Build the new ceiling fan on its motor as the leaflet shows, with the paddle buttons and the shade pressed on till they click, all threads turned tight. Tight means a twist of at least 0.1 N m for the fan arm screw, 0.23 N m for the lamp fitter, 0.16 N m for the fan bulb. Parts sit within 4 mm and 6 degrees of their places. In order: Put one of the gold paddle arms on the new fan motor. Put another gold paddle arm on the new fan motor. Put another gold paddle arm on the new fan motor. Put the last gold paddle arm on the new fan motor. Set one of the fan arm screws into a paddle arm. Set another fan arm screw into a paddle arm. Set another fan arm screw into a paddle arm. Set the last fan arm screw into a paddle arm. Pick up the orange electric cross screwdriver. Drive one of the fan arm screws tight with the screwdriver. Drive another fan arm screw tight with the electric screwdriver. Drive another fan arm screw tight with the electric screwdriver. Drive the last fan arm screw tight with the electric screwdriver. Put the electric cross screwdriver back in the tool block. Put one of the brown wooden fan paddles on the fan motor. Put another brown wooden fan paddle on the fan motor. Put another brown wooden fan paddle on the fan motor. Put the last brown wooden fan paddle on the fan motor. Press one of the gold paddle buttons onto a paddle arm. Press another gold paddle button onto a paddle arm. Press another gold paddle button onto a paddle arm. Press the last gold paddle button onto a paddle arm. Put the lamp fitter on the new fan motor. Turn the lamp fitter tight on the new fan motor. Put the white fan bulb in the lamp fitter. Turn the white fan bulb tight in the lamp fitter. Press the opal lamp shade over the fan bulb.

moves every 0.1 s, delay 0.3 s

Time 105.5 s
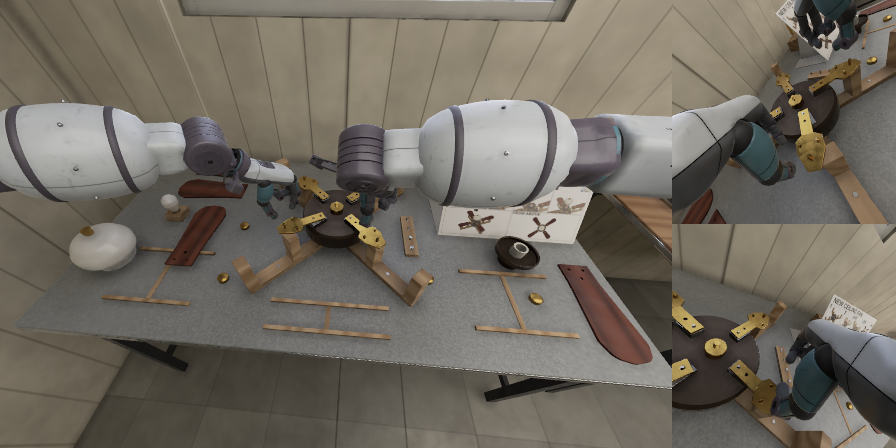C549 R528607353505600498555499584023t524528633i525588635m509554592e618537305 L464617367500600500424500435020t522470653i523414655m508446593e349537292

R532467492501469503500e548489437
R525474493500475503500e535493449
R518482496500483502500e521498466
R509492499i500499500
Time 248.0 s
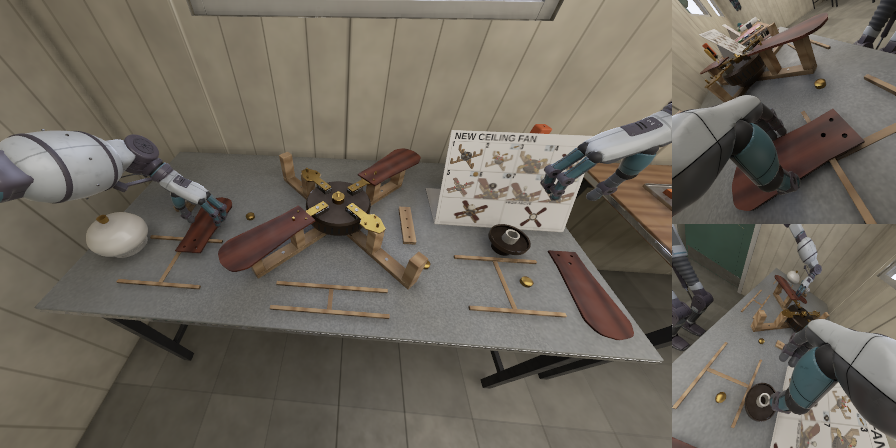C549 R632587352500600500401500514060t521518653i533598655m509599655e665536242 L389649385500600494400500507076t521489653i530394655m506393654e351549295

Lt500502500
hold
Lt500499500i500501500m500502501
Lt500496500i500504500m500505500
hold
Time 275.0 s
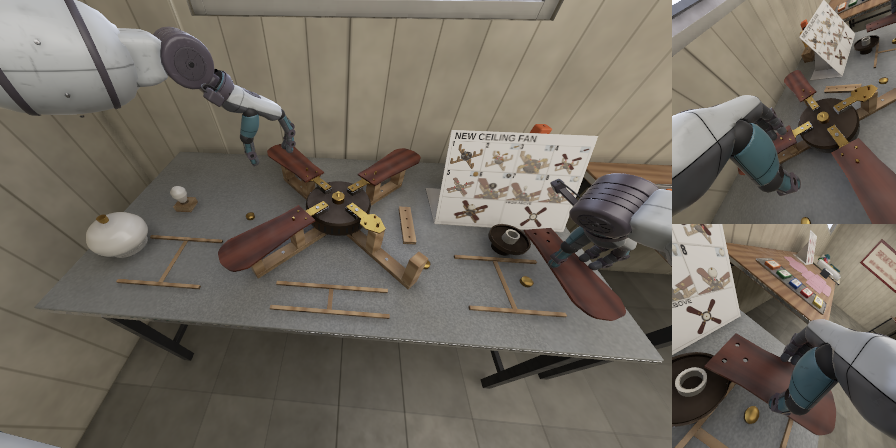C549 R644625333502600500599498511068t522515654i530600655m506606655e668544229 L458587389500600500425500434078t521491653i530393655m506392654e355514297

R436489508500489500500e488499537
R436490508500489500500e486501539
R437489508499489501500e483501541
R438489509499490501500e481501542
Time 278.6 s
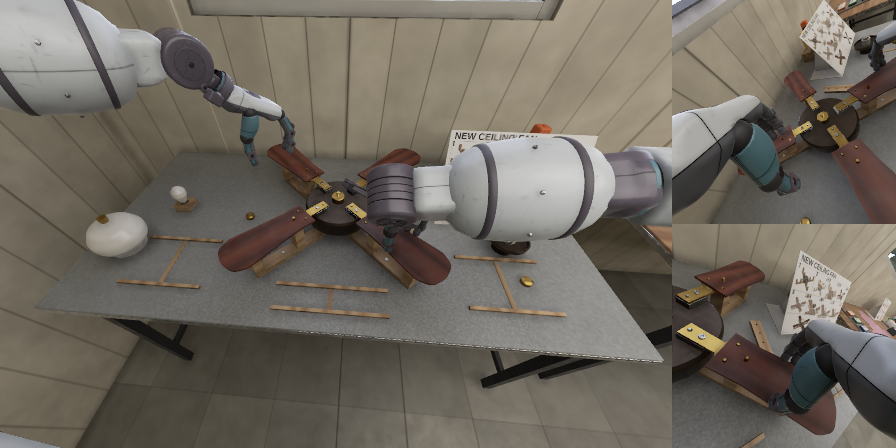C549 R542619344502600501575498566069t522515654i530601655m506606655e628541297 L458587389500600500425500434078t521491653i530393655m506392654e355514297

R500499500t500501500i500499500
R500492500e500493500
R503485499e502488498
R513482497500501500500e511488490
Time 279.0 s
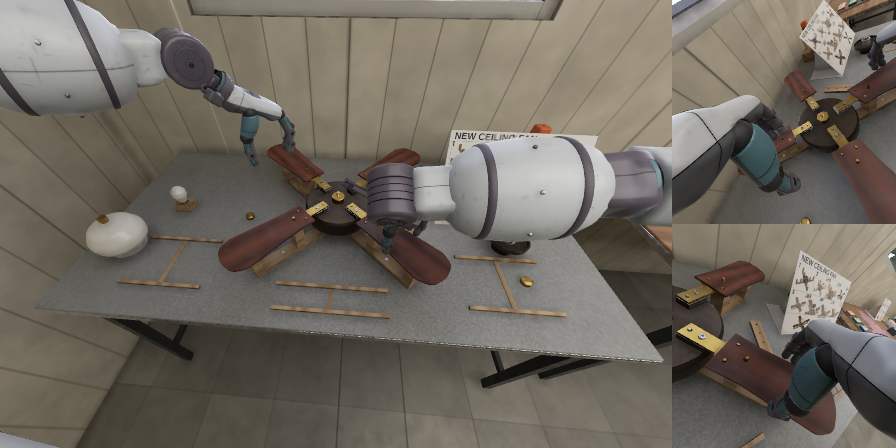C549 R542619344502600501575498566081t521507653i530608655m506607655e628541297 L458587389500600500425500434078t521491653i530393655m506392654e355514296

R526484494e521489480
R540490492500501500500e531491469
R548496490500501499500e536495462
R546499490500501499500e533497462
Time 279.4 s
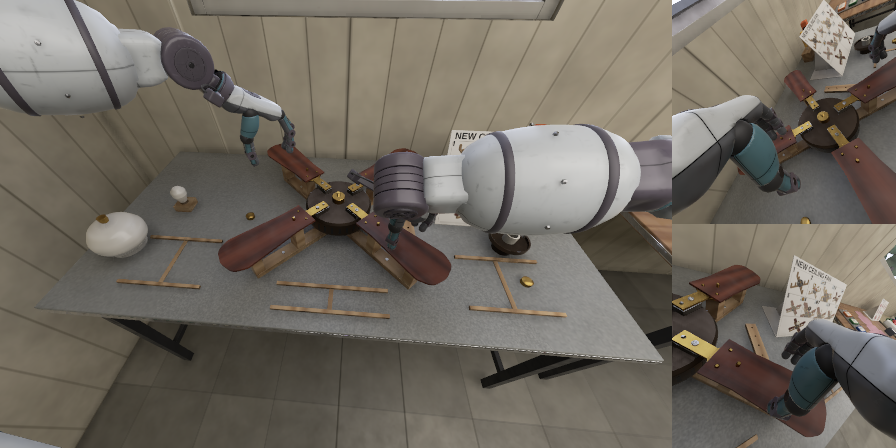C549 R546613343502600501576498566079t522508654i530607655m506607655e631537295 L458587389500600500425500434078t521491653i530393655m506392654e355514296

R540500491e527498465
R529500493500501500500e519500473
R518499496e511499483
R509500499
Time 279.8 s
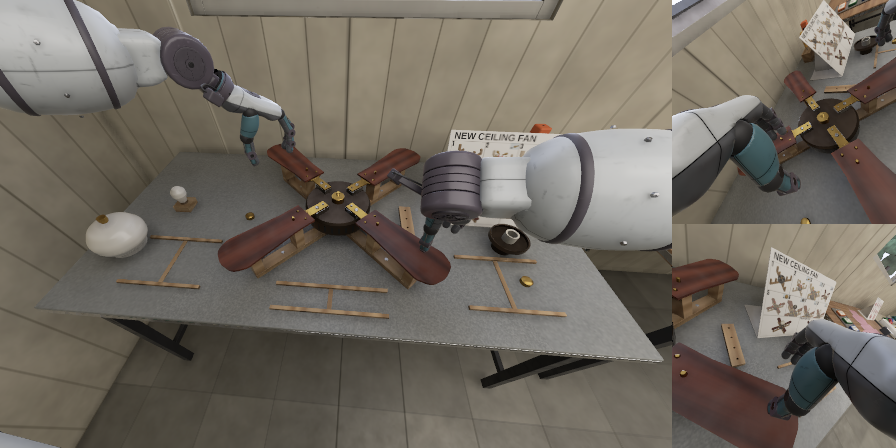C549 R564611340502600501576498565079t522508654i530607655m506607655e644534280 L458586389500600500425500434078t521491653i530393655m506392654e355514297

hold
hold
hold
hold
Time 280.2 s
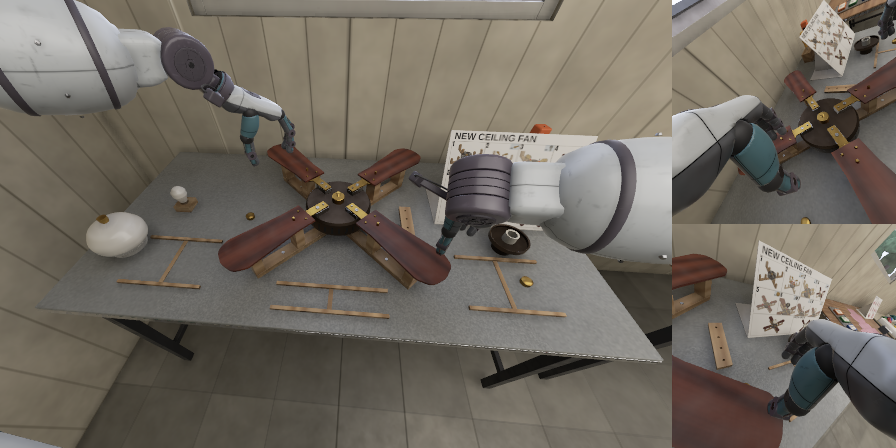C549 R571611338502600501577498564079t522508654i530607655m506607655e651534272 L458587389500600500425500434078t521491653i530393655m506392654e355514297

Rt500498500i499504500m500494498
Rt500491501i497511501m500473488
Rt500484500i494517499m501457466
Rt500482498i493515498m502458453
Ri495510497m504477456
Rm502492474
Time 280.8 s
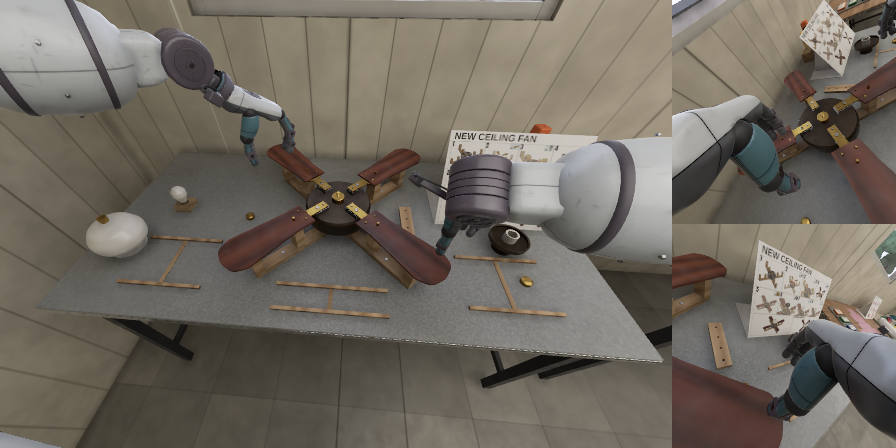C549 R571611338502600501577498564080t521505654i529613655m506596651e651534272 L458587389500600500425500434078t521491653i530393655m506392654e355514297

Rm500498489
Rm500500496
hold
Rt500504501i499500500
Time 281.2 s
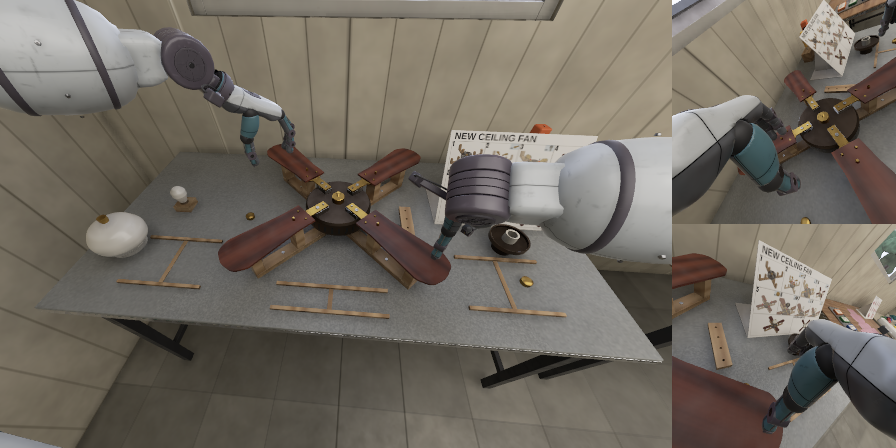C549 R571611338502600501577498564082t521487652i522626654m508555597e650534272 L458587389500600500425500434078t521491653i530393655m506392654e355514297

R504501499t500508501i500496500
R511502497500501500500t500510501i500493500
R516503496t500510500i500491500
R518504496t500510500i500491500
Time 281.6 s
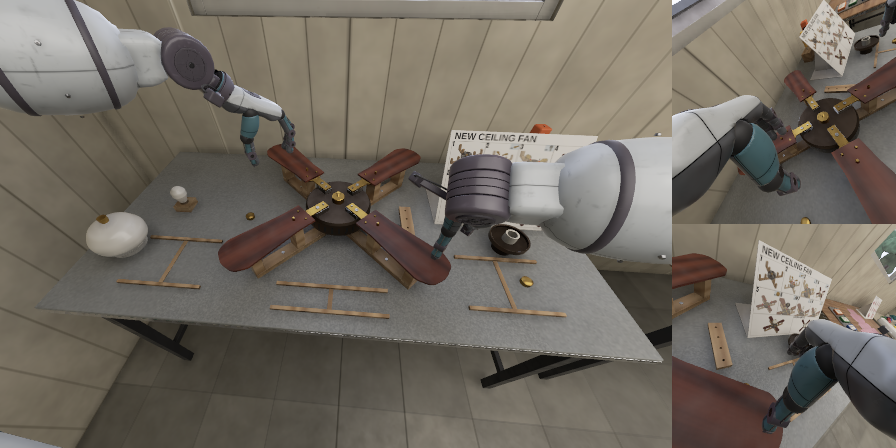C549 R571611338502600501577498564079t522489653i521623655m508555593e651534272 L458587389500600500425500434078t521491653i530393655m506392654e355514297

R521505495501500499500t500510500i500490500
R526507494501501499500t500510500i500490498e512501477
R529510493t500510497i500490492e514501473
R530511493t501510490i502490486e514502471
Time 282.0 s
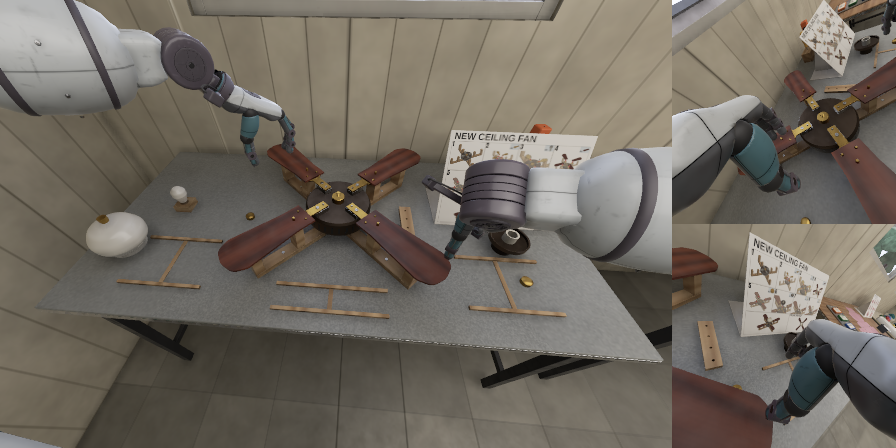C549 R578613337502600501577498563060t522503653i522611655m508555593e654535266 L458587389500600500425500434078t521491653i530393655m506392654e355514297

R530513493500501500500t502510484i503491483
R530514494t502508484i502492489
R529516494501501500500t501505490i501497495
R528517494t500506495i500497499
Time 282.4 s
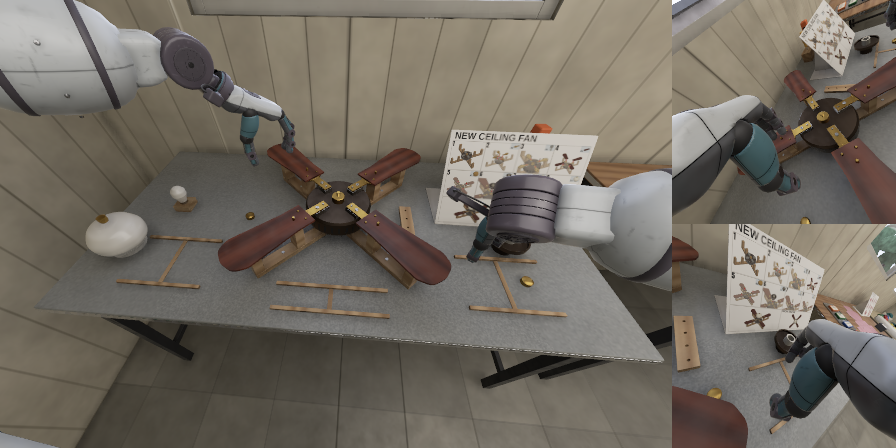C549 R590617334503600501578497563038t523517647i523596643m508555593e660536255 L458587389500600500425500434078t521491653i530393655m506392654e355514296

R529517493500501499500t500503498i500499499e508504476
R529517493500501499500t501506498i501495498m500500497e507502477
R529516494501501500500t500499500i500499500m500500501e507502475
R528517493501501500500t500501500i500499500m500500501
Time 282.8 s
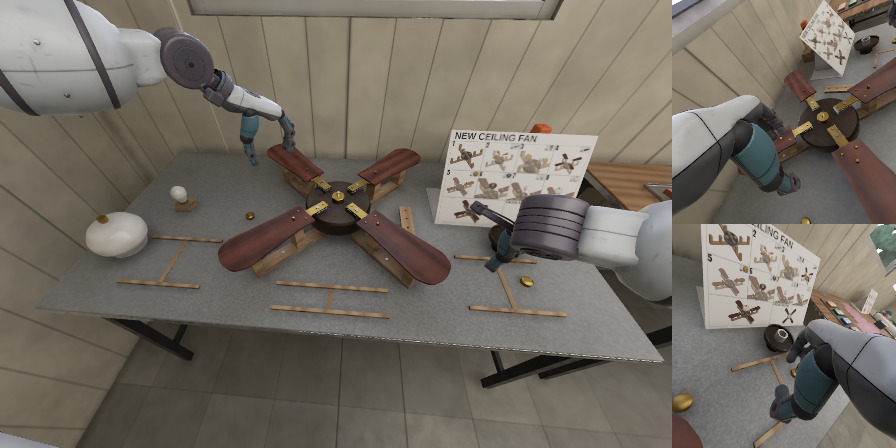C549 R602624331503600502579497562026t524526633i525590635m508555593e664539243 L458586389500600500425500434078t521491653i530393655m506392654e355514296

R529517493i500501501
R529517493
R527516494501501500500
R525516494
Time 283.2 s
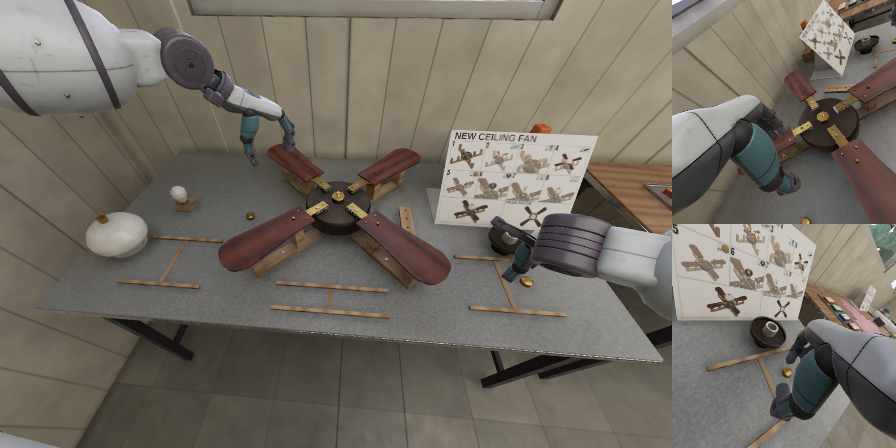C549 R615631329503600502580496560023t524527633i525588634m508555593e667540233 L458587389500600500425500434078t521491653i530393655m506392654e355514297

R524516495500501499500
R522515495
R518514496
R513512497501501500500
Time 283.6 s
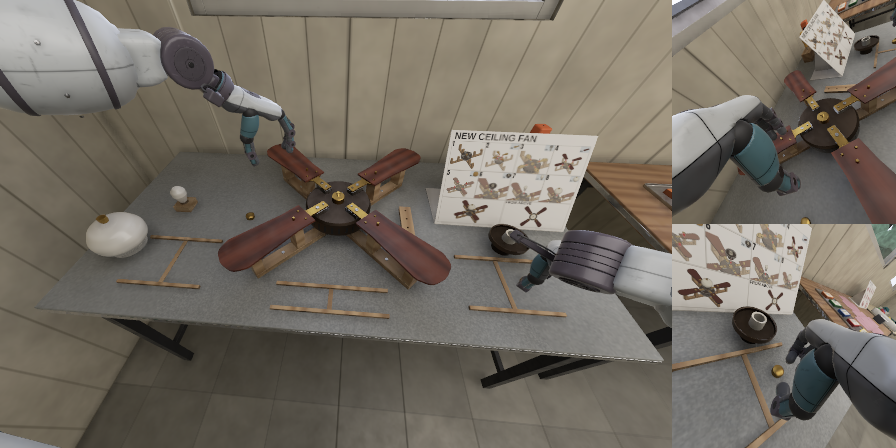C549 R626638326503600502580496560023t524528633i525588635m508555593e669542224 L458587389500600500425500434078t521491653i530393655m506392654e355514296

R508510498
R506509498e500499500
R504506499
hold
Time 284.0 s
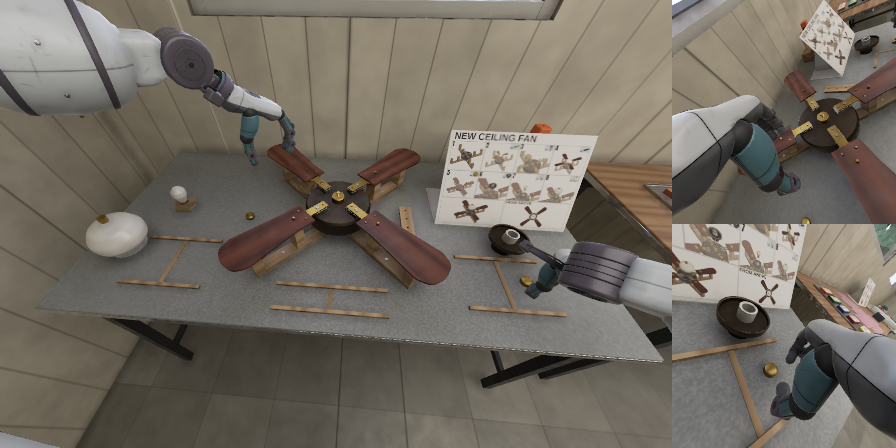C549 R633644325504600503581496559023t524528633i525588635m508555593e669544220 L458587389500600500425500434078t521491653i530393655m506392654e355514297

R500501500
hold
hold
R500501502
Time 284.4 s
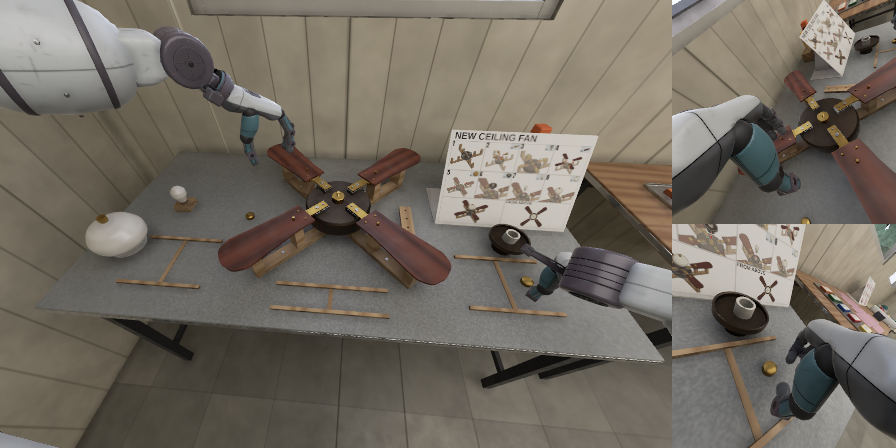C549 R635646324504600503581495559023t524528633i525588635m508555593e670543220 L458586389500600500425500434078t521491653i530393655m506392654e355514296

R499505510
R499510518
R499516517
R500519510
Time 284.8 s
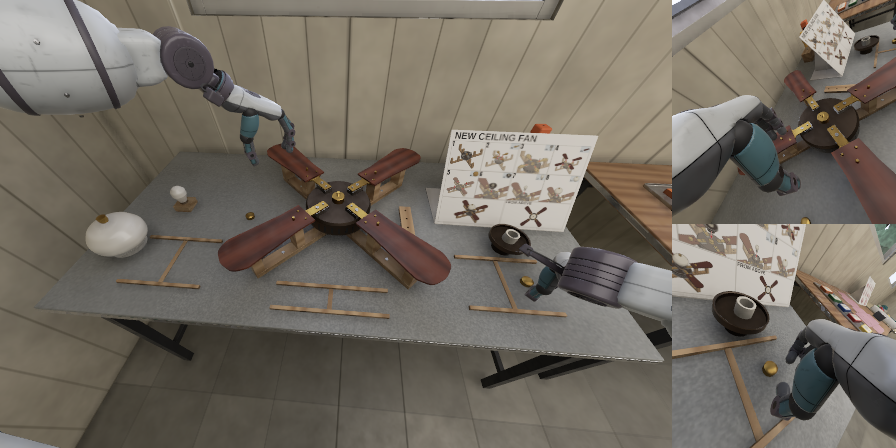C549 R635646325504600503581495559023t524528633i525588635m508555593e670543221 L458586389500600500425500434078t521491653i530393655m506392654e355514297

R500516503
R500510501
R500505499
hold
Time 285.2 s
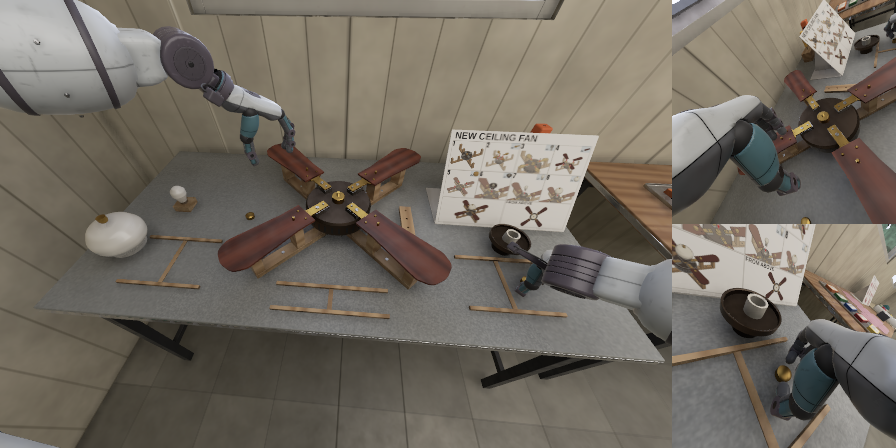C549 R634653331504600502581496559023t524528633i525588635m508555593e668545228 L458587389500600500425500434078t521491653i530393655m506392654e355514296

R500501500t500499501
hold
hold
Rt500501501i500499500
Rt500504501i500495501
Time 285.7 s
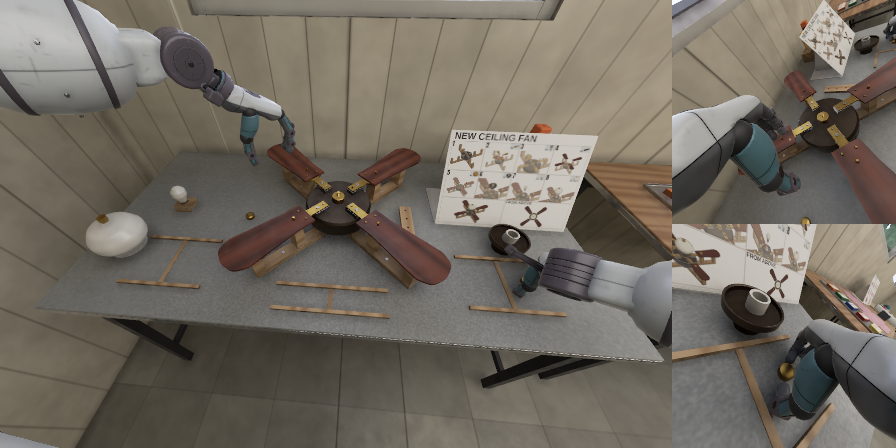C549 R634655331504600503581495559023t524528632i525588635m508555593e668546229 L458586389500600500425500434078t521491653i530393655m506392654e355514296

Ri500495500
Rt500504500i500495500
Ri501495500
Rt500502500i501495500
Rt500502500i501495500
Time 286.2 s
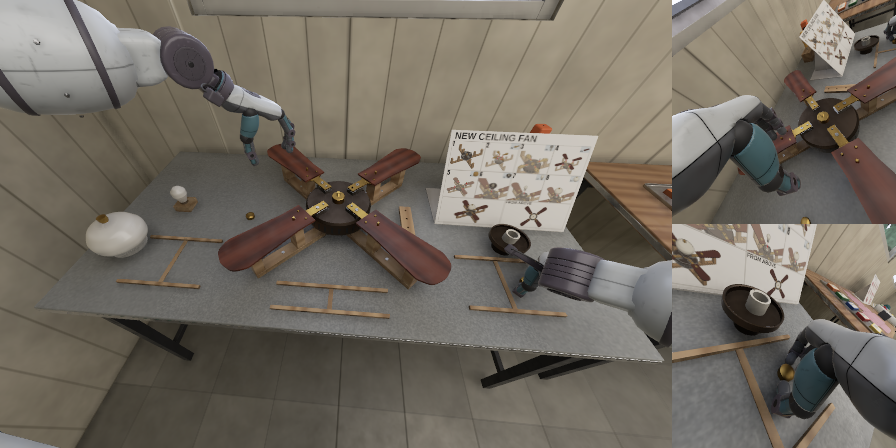C549 R634655331503600503581496559018t524531633i525584635m508555593e668546229 L458586389500600500425500434078t521491653i530393655m506392654e355514297

Rt500499500i500499499
Rt500502499i500498498m500500497
Rt500503499i500497498m500499496
R500499500m500500496
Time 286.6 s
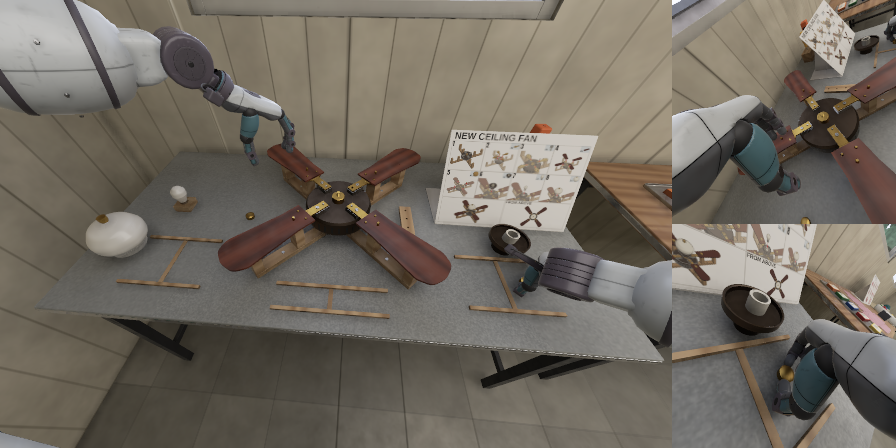C549 R634655331504600503581495559014t524533633i526579636m508555593e668546229 L458586389500600500425500434078t521491653i530393655m506392654e355514297

R499489500t501504499i501495499m500500496
R495477502t500503499m500500496e501492497
R480469505500501500500m500500496e499491507
R465467509m500500496e496492520
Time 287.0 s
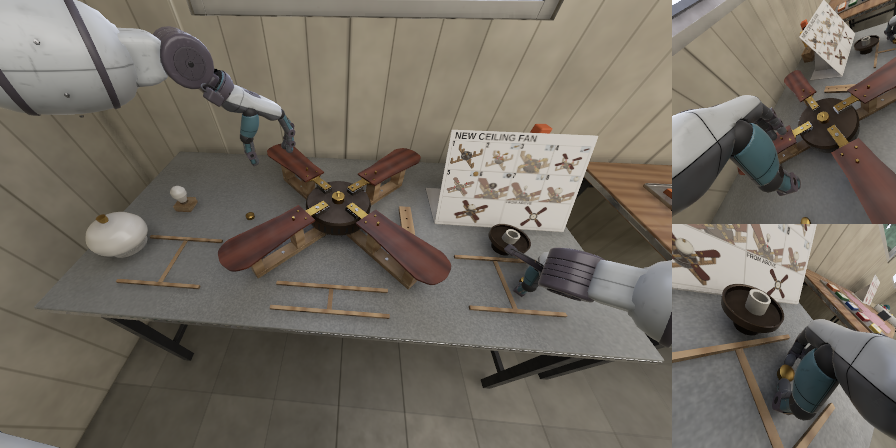C549 R634654331504600503581495559013t524534633i526580635m509554588e668546229 L458586389500600500425500434078t521491653i530393655m506392654e355514296

R454470512499501500500e493495531
R449473514499502500500m500500496e490494540
R446474514e486494546
R446474514499502500500e483493549
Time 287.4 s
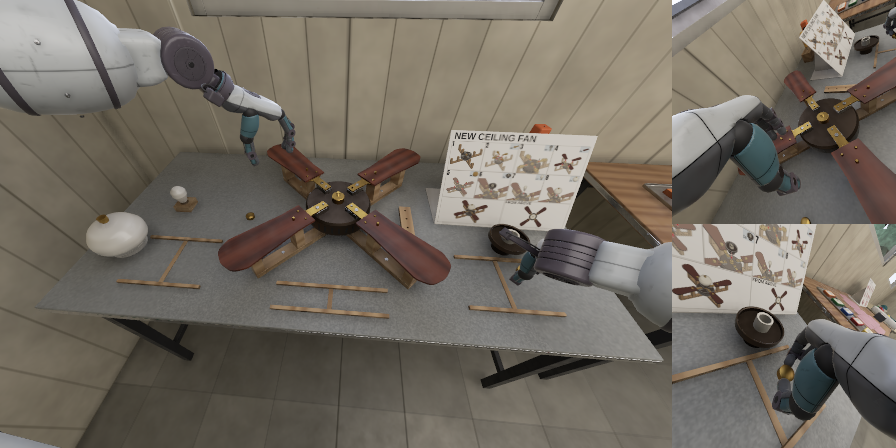C549 R624642334504600503582495558012t524534633i526580635m509555583e667543232 L458586389500600500425500434078t521491653i530393655m506392654e355514297

R446474514499502500500m500501498
R446474514500502500500
R445476514500502501500e474493550
R444480514499502501500e471493551
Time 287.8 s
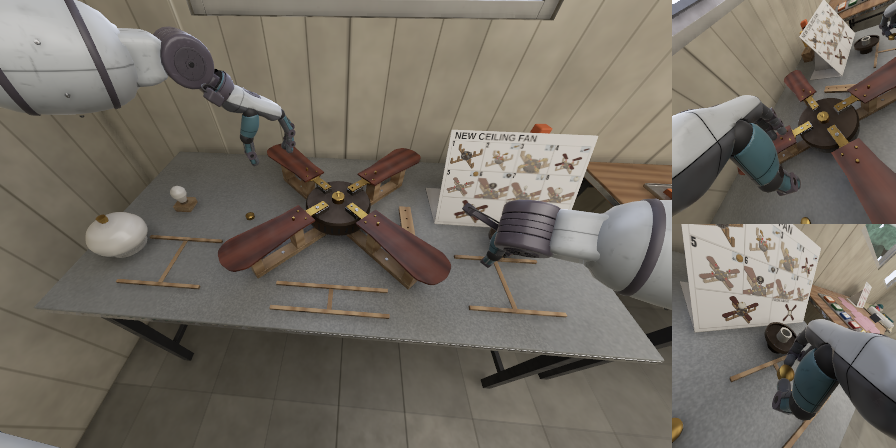C549 R602630339504600503583495555012t524534633i526580635m509555580e662541249 L458586389500600500425500434078t521491653i530393655m506392654e355514296

R443484515499502500500e465497553
R442489515499503500500e461501553
R442493515e457502551
R441496515499502500500e455495549
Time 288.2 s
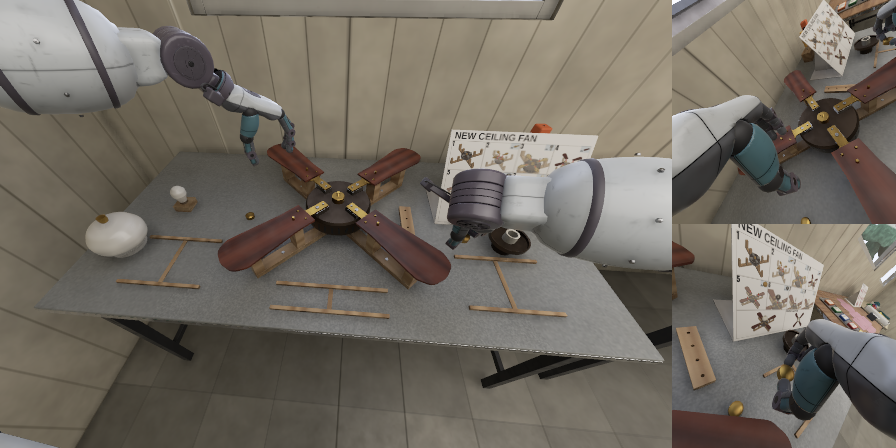C549 R579620345503600503585495553013t524535633i526580635m509556578e652538270 L458586389500600500425500434078t521491653i530393655m506392654e355514297

R441495515499502500500e448479549
R442496514500502500500e445472545
R447497513500502500500e449481537
R454500511e454482529
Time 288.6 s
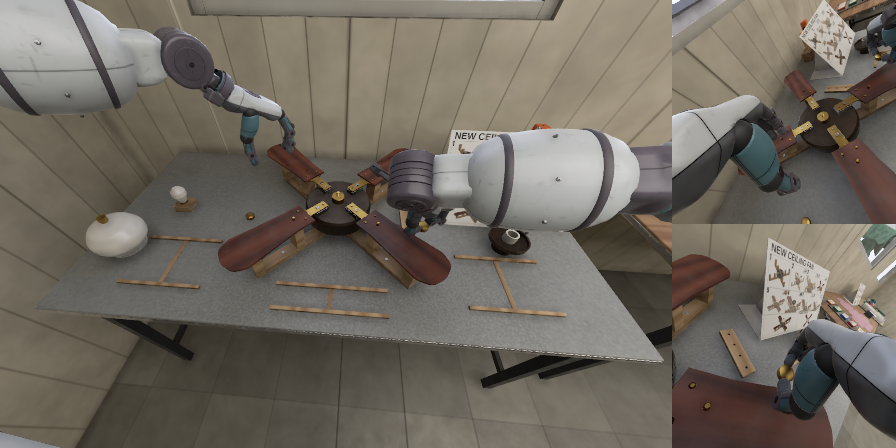C549 R554618351504600502587496550013t524535633i526580635m509556578e633538292 L458587389500600500425500434078t521491653i530393655m506392654e355514296

R467504508500501501500e465488520
R479503506e477495512
R491505501
R498501501
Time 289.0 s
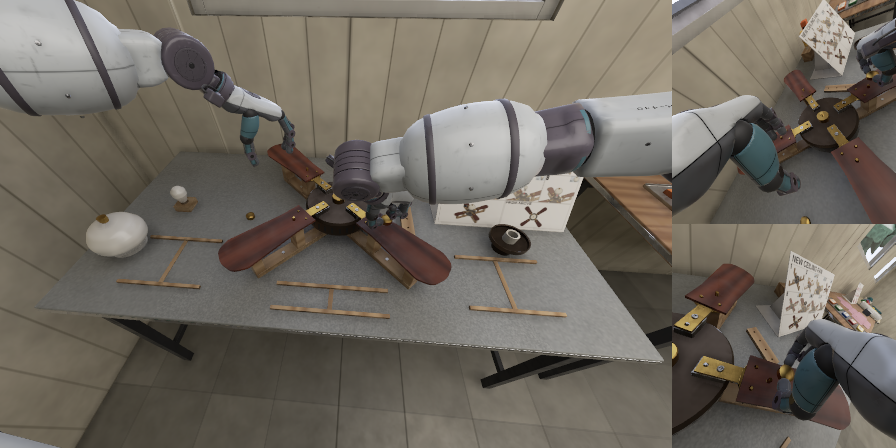C549 R533617356505600502588495547013t524535633i526580635m509556578e611529309 L458587389500600500425500434078t521491653i530393655m506392654e355514296

hold
hold
hold
R502503501
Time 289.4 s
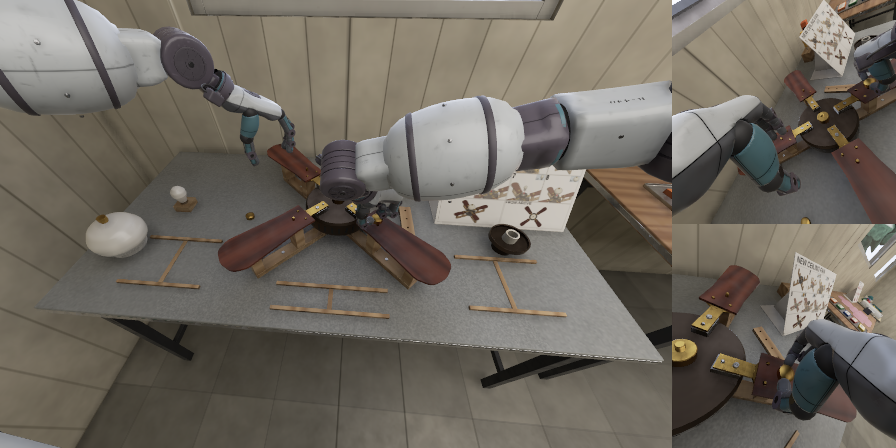C549 R529618357504600502588495547013t524535633i526580635m509556578e605528312 L458586389500600500425500434078t521491653i530393655m506392654e355514296

R504507501
R504509501
R502508501
R500507500
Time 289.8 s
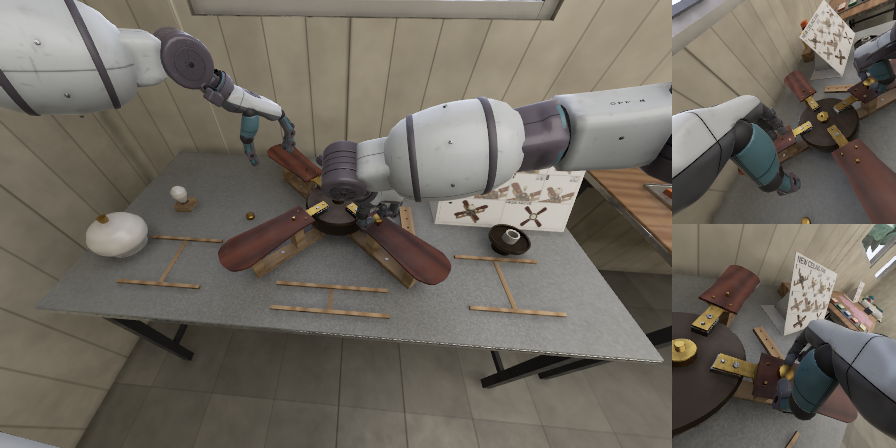C549 R530619358504600502588495547013t524535633i526580635m509556578e605528312 L458587389500600500425500434078t521491653i530393655m506392654e355514297

R499506500
R500504500
hold
hold
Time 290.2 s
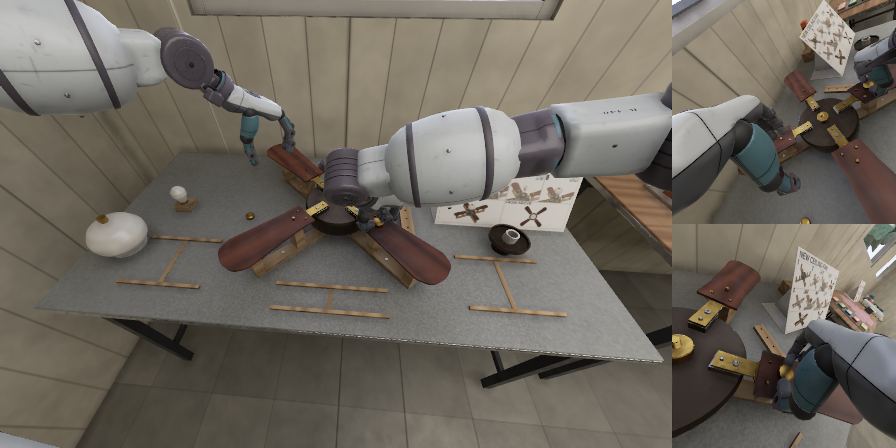C549 R530623358504600502588496547013t524535633i526580635m509556578e606531312 L458587389500600500425500434078t521491653i530393655m506392654e355514296

hold
R500499500t500501499i500497499
R500498500t500500499i500499500
R500496500t500499500i500501500
R500494500t500499500
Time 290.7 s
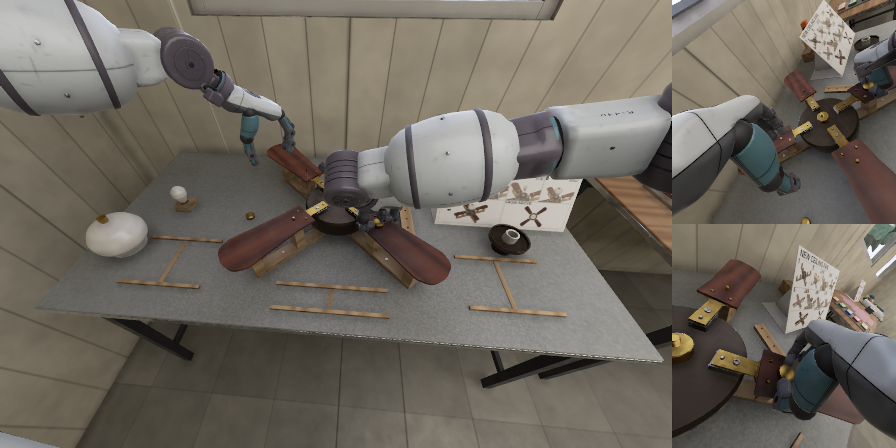C549 R530623358504600503588495547013t524535633i526580635m509556578e606531312 L458587389500600500425500434078t521491653i530393655m506392654e355514297

R500491500t500499500i500501499
R500490500t500498500
R500493500t500495501i500504500
Rt500496500
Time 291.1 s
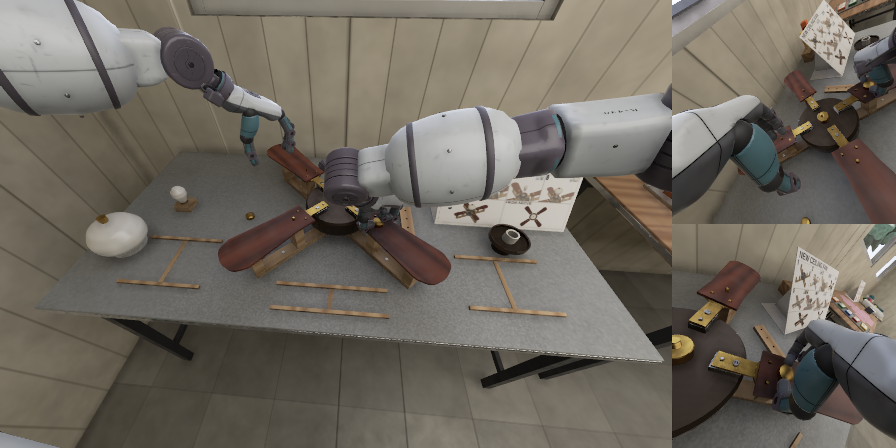C549 R530622358504600502588496547015t524533633i526581636m509556578e606531311 L458587389500600500425500434078t521491653i530393655m506392654e355514296

Rt500499500i499504500m500499505
Rm500500507
Rt500502500i500498500m500499513
R500499500t500505500i501495500
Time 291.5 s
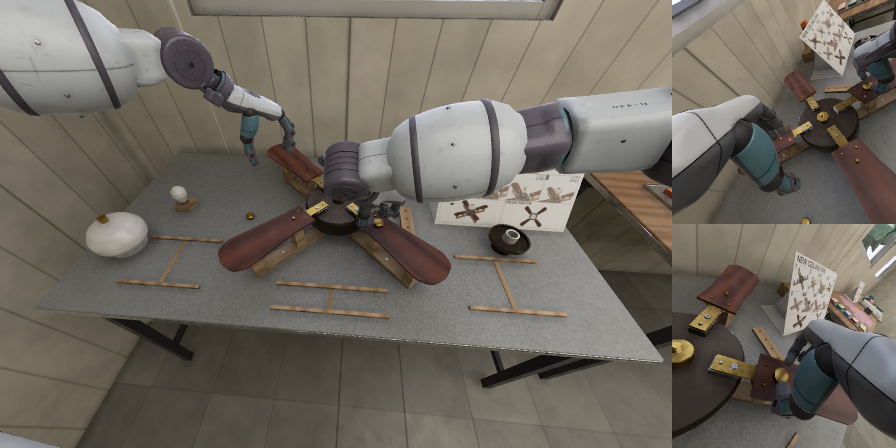C549 R530619358504600502588496547021t524529633i526585635m509556578e606529311 L458587389500600500425500434078t521491653i530393655m506392654e355514297

R499497500i501495500e497495501
R499497500t500504500i501495500
R499498500i500495500
R500499500t500502500i500495500
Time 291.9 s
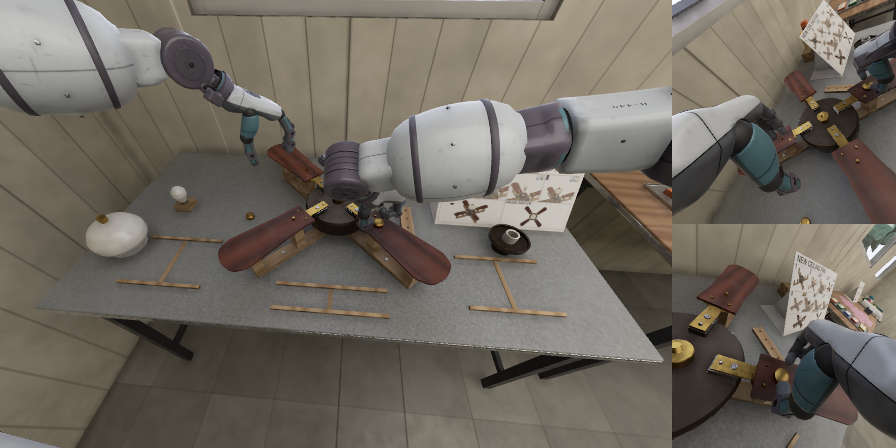C549 R530619358504600502588495547017t524531633i526584635m509554591e606529311 L458587389500600500425500434078t521491653i530393655m506392654e355514296

Rt499502500i500495500
R500501500t500503500i501495500
R499502500t500503500i501495500
R499504500t500503500i501495500
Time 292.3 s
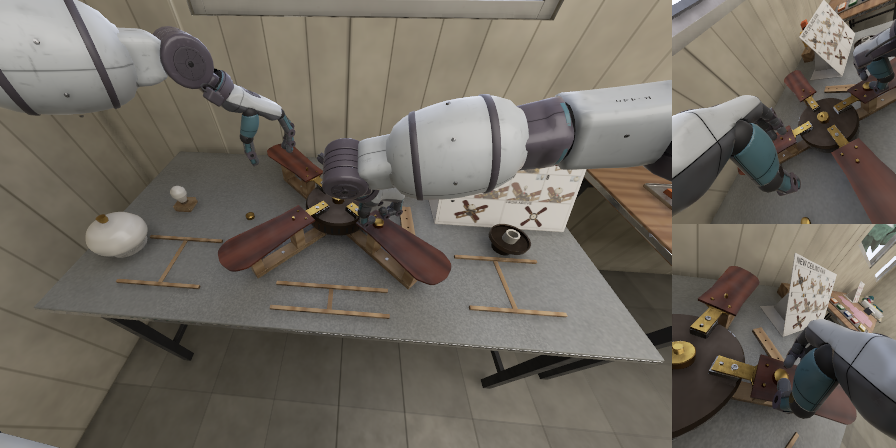C549 R530618358504600503588495547010t524536633i526577635m509554593e606528311 L458586389500600500425500434078t521491653i530393655m506392654e355514296

R500506500t500504500i500495500
R500508499t500504500i500495500
R500509500t500505500i500496500
R500510499t500505500i500497501
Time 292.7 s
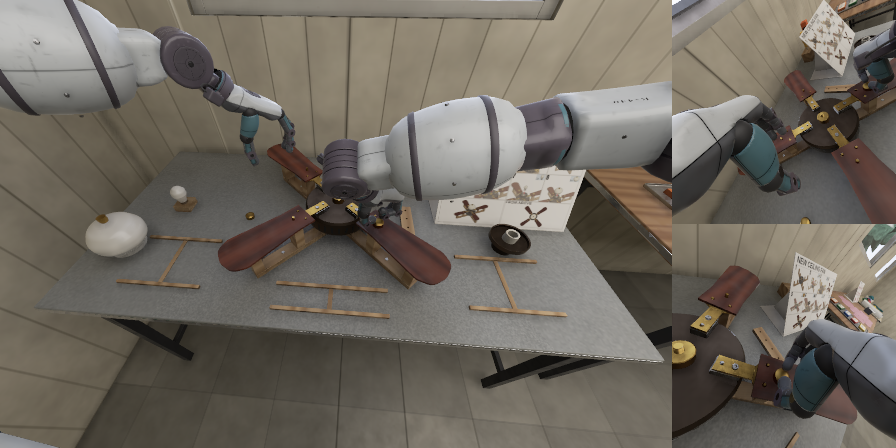C549 R530618358504600503588495547003t524539633i527571636m509554593e606528312 L458586389500600500425500434078t521491653i530393655m506392654e355514296

R500511500499500500500
R500512500t500505500
hold
hold
